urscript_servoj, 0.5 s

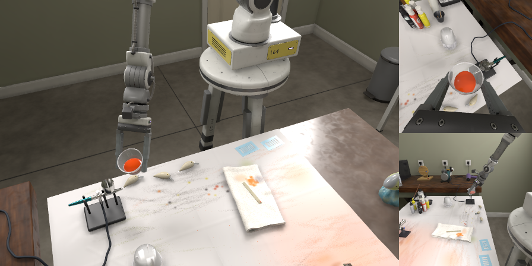R joints 89 56 26 103 135 4 0, 313 -520 160, 49 -31 -81, -55 -84 -1, 63. Torso joints 396. Camera 967 -589 844, -69 29 -67, 39 92 0
servoj([1.5500, 0.9823, 0.4611, 1.8031, 2.3601, 0.0683, 0.0036])
rq_move(56)
set_torso([0.396])

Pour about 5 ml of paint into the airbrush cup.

servoj([1.6683, 1.0911, 0.6769, 1.5318, 2.3408, -0.4692, -0.0972])
rq_move(59)
